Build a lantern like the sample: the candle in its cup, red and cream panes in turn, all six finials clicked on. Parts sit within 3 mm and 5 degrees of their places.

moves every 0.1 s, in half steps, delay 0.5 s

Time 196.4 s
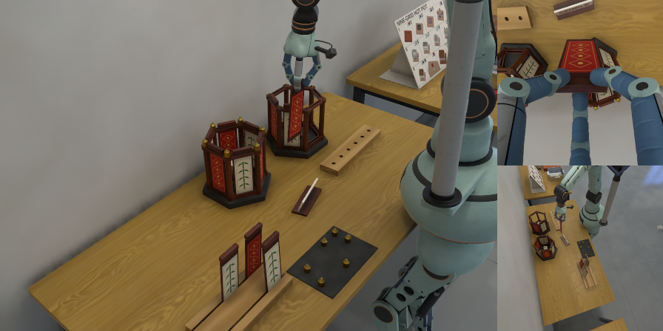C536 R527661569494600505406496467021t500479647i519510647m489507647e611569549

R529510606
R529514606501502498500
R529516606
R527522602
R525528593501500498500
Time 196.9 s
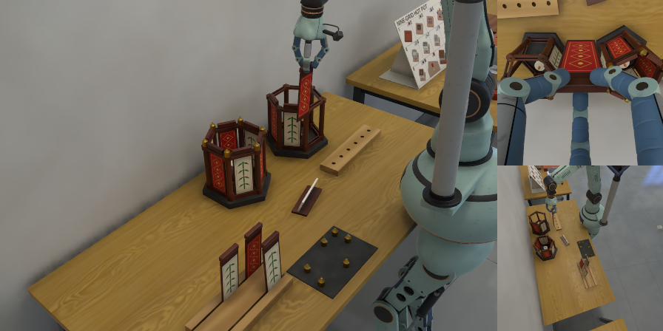C536 R536662598495600504406497467021t500479647i519510647m489507647e610570555

R518532566
R511530538
R504518515
R500506503
hold
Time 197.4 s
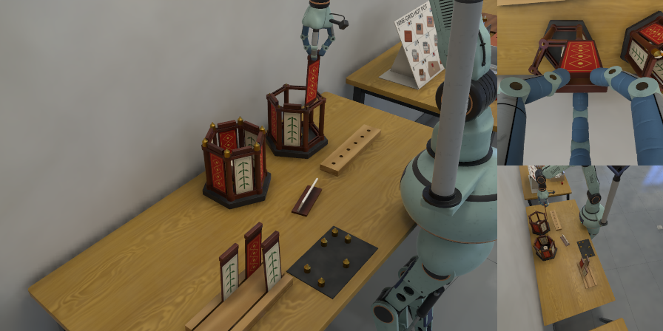C536 R544666626496600503405497468021t500479647i519510647m489507647e605573566

hold
R494498501498504496500
R492496501498506493500
R494500501498504493500
R497504500
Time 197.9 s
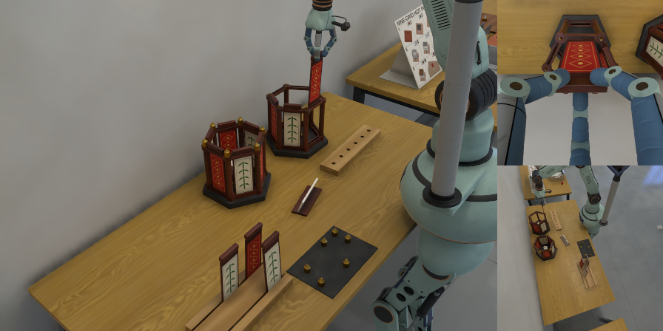C536 R547672636496600504405498468021t500479647i519510647m489507647e602576573

R500512500
R500516500
hold
hold
hold
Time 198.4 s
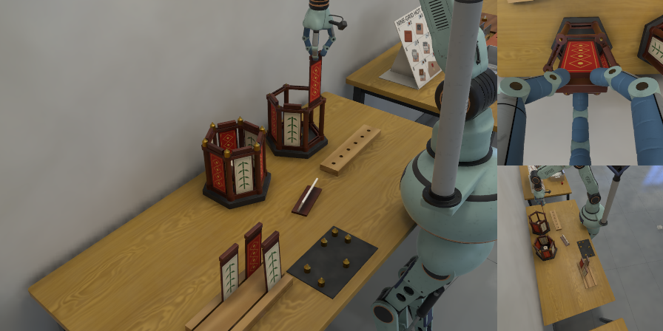C536 R546671636500600503404501471021t500479647i519510647m489507647e601578574

hold
R501498498
R500490497498500499500
R498490499
R500496500498500499500
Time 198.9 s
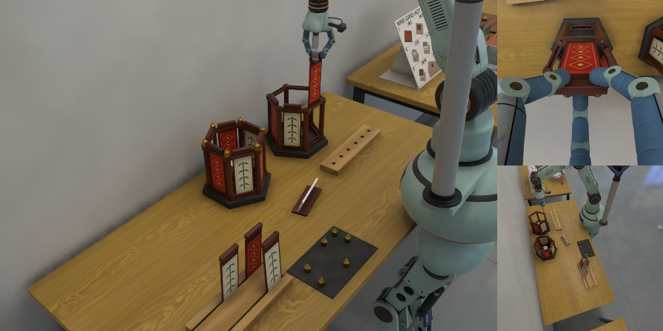C536 R546673636500600502404501471021t500479647i519510647m489507647e600578575

hold
hold
R499500502
R498502503
R499504504
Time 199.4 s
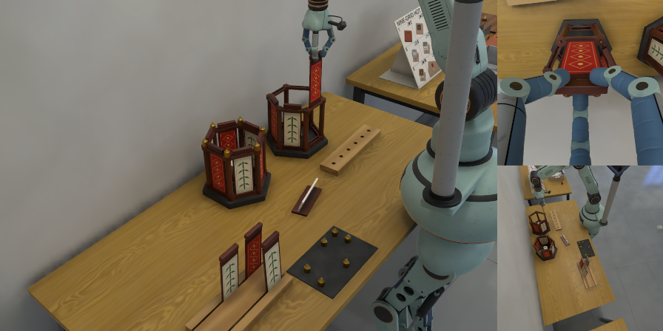C536 R546672636501600502404501471021t500479647i519510647m489507647e600578574

R500506503
R500512500
R500514500
R500510500
hold
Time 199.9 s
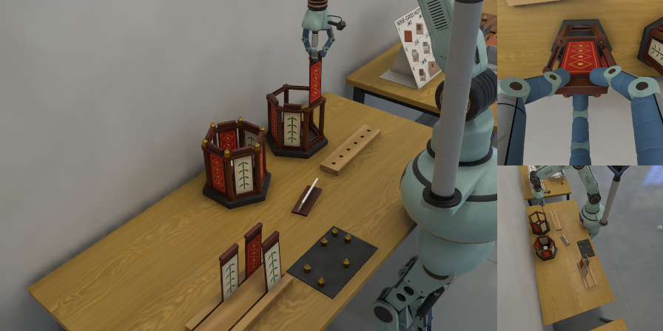C536 R546672636501600501404502471021t500479647i519510647m489507647e600578575

hold
hold
R500518500
R501538498502498501500
R501560498
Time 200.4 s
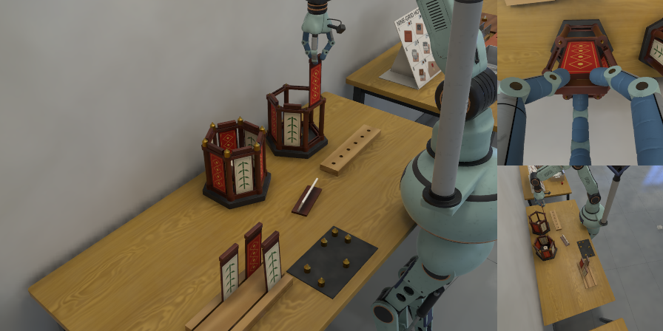C536 R546675636501600501404502471021t500479647i519510647m489507647e599579576

R500574500
R500582500
R501582498
R501578498
R501570498
R501552498
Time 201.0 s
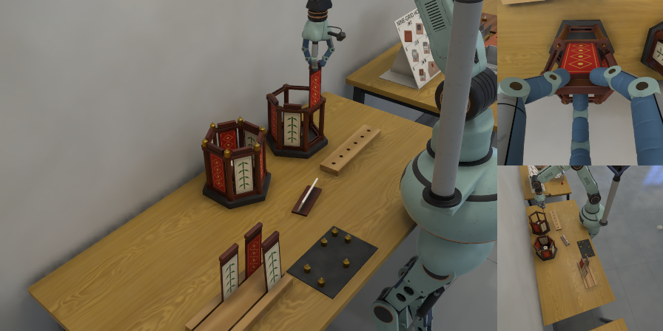C536 R546683636501600502405501470021t500479647i519510647m489507647e597580577

R501534498
R500516500
R500506500
hold
hold
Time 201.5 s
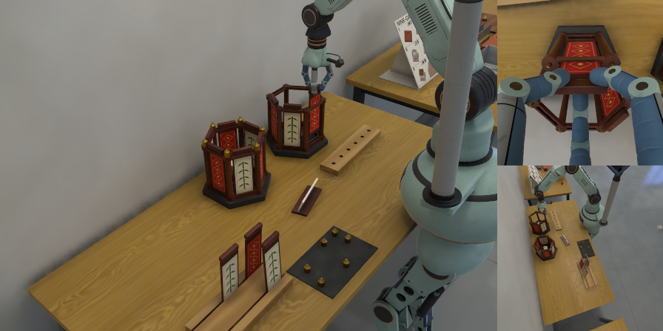C536 R546704636501600502405501470021t500479647i519510647m489507647e591587584

hold
hold
R499500502500502500500
R499502502
R499506502501502498500
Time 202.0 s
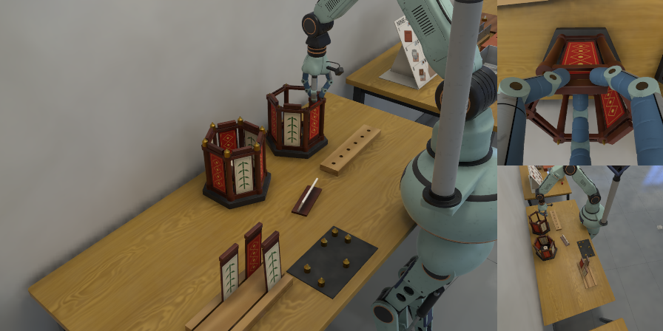C536 R546709636501600502405501470021t500479647i519510647m489507647e589589586

R500510500
R498516499
R500518500
R500518500
R500514500
R500508500
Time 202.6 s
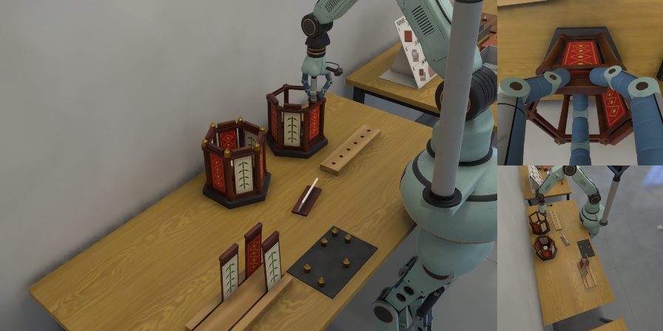C536 R546710636501600502404502471021t500479647i519510647m489507647e589589586

hold
hold
Rt500500499i499501500m506496497
Rt500500499i500501500m502499499
R500496500t500499500i501501500m499501500
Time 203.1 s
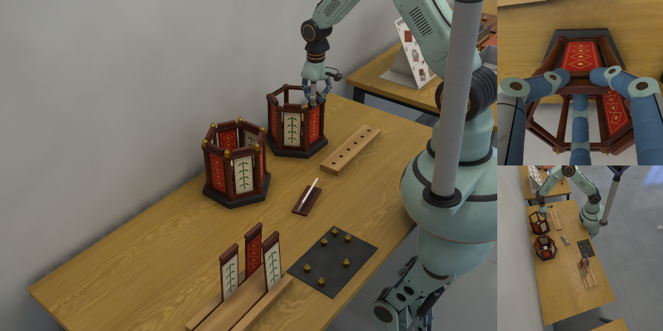C536 R546714636501600502404502471021t500479647i519510647m489507647e587591588

R500490500t500497500i503502500m497502500
R500474500t500495501i504503500m496502500
R500460497t500492500i507505500m487507500
R497454488t500496500i503503500m489506500
R493456472
R486466442500498500500
R478476412i499500500m499500500
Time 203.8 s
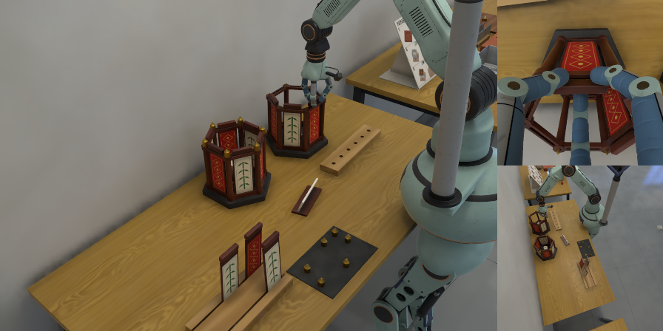C536 R546713636501600502404502471024t500477647i520510647m487508647e588591588

R475484397497498500500t500501500
R475488392
R474494391
R474496391499498502500
R474498391
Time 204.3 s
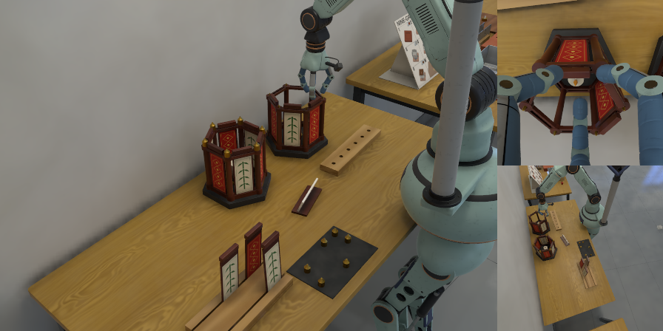C536 R544702630501600503404502471041t500471647i525514647m476514647e591584580

R475500392498498499500
R474502394
R473502393497498500500
R474502391
R474504391497498500500
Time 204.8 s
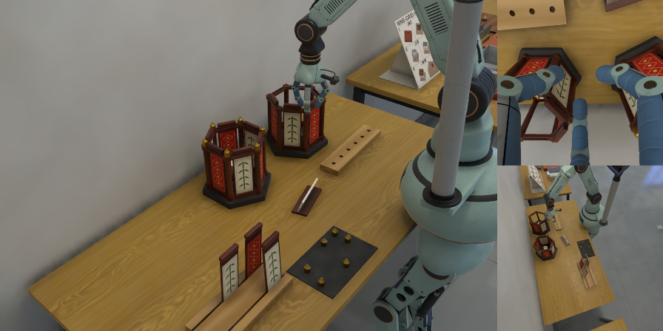C536 R537700600501600503405501469040t500472647i524514647m475514647e592578566

R473504393497498500500
R473504393497498500500
R472506390497498500500
R474508391497498500500
R473508393
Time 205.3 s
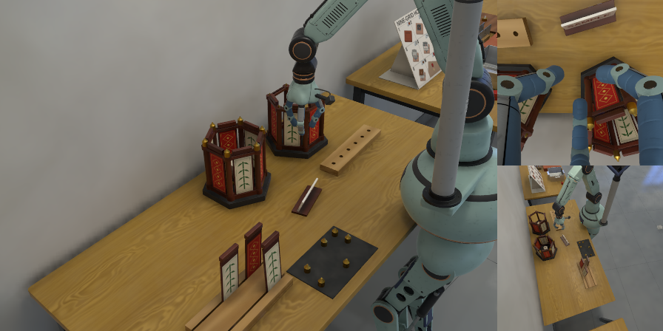C536 R530700571501600502405502468040t500472647i524514647m475514647e590577555

R473506393497498500500
R471508391
R472510390497498500500
R474510391
R473510393499498502500
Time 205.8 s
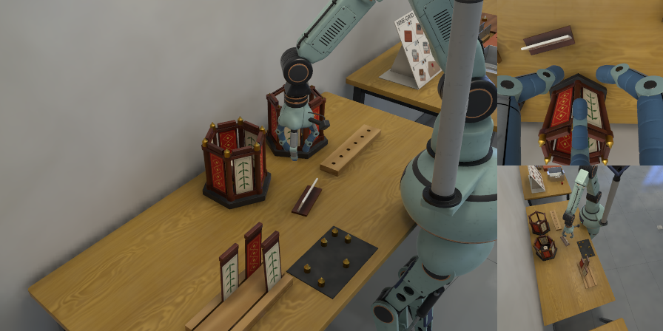C536 R522701541501600502406501466040t500472647i524514647m475514647e585578544

R473510393
R473512393497498500500
R474514394497498500500
R475516399497498500500
R481516421
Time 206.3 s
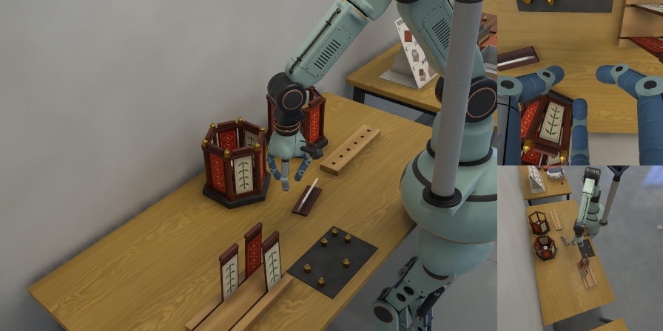C536 R515703512501600501406501465040t500472647i524514647m475514647e577584531

R487514448499498502500
R493510472
hold
hold
hold
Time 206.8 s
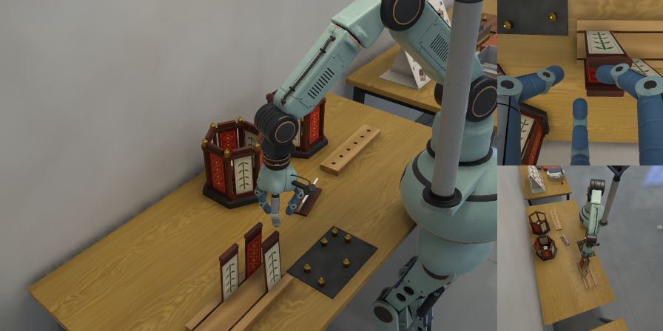C536 R508707483501600501407501463040t500472647i524514647m475514647e570593516

hold
R493520502500502500500
R488540503500502497500
R489546502500502497500
R494540501
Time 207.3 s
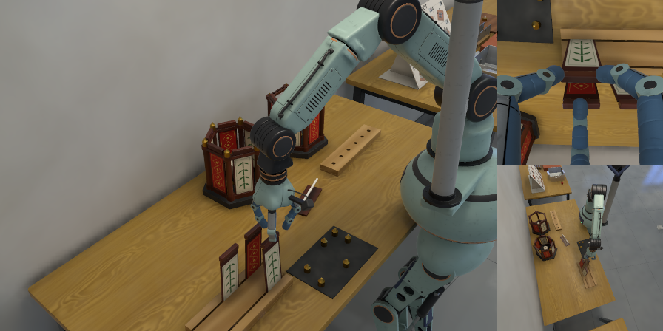C536 R506709476500600500407500462040t500472647i524514647m475514647e568597512

R500522500
hold
hold
hold
Rt500507500i494497500m507496500
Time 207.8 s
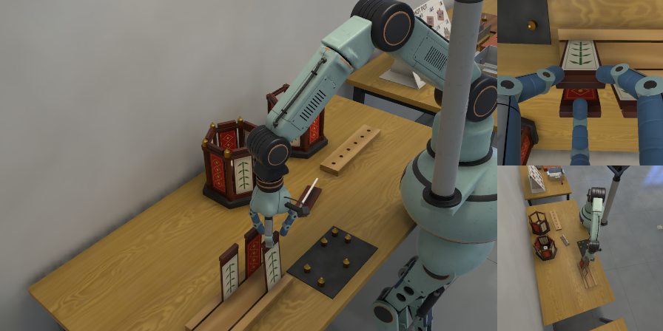C536 R504716476501600500407501464040t500472647i524514647m475514647e564601511

hold
Rm507496500
Rm508495499
Rm509495498
Rm509495497
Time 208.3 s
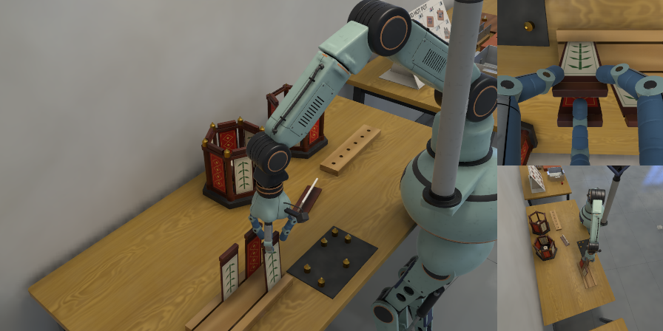C536 R504719476501600500407501464040t500472647i524514647m476514647e563603511

Rt500500499m510495496
Rt500501499i499500500m510494496
Rt500502498i497500499m510495495
Ri496501499
Rt500504498i495502498
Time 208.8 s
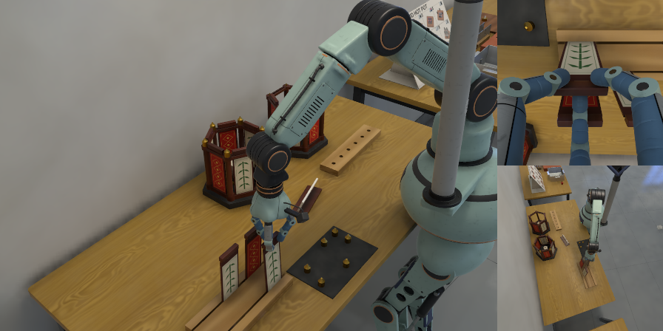C536 R504719476501600500407501464023t500479647i519511647m487507646e563603511

Ri494502498
R500498500t500506499i493503498
R500488500
R500474500
R500450500
R500428503
R502412517500498500500
R508404533500494500500
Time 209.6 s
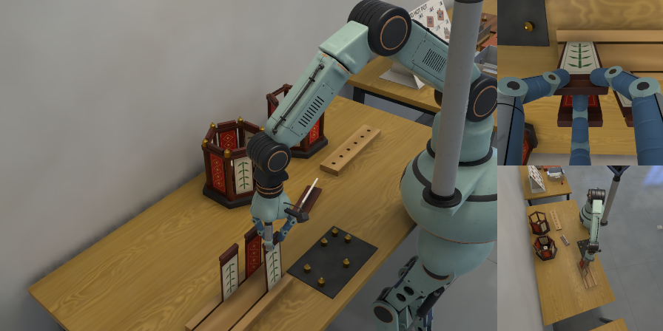C536 R504718476501600500407501464021t500479646i519511646m489507646e563603511

R513410552500492500500
R517420568500490500500
R519430579501488498500
R521440585501486498500
R524450592503486500500
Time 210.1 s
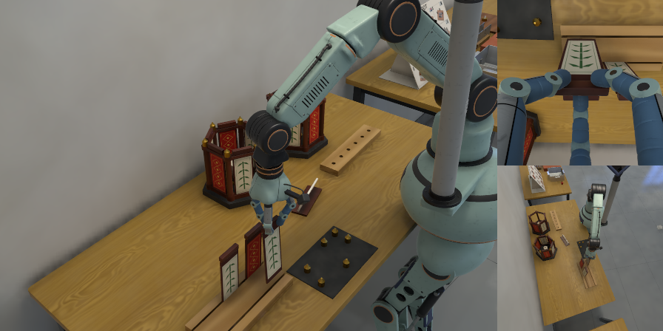C536 R504703477501600500407501463021t500480647i518512646m488507646e569595514

R524456595503486500500
R524460598500484500500
R523464599500484500500
R523468599503484500500
R525472601503484500500
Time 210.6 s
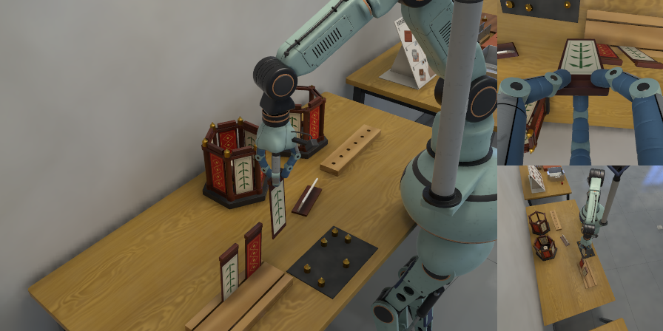C536 R509682496500600500411500454021t500480647i518512646m488507646e581582527

R527476602501484498500
R525478601501484498500
R524480605503484500500
R525482603503484500500
R525482603502484501500
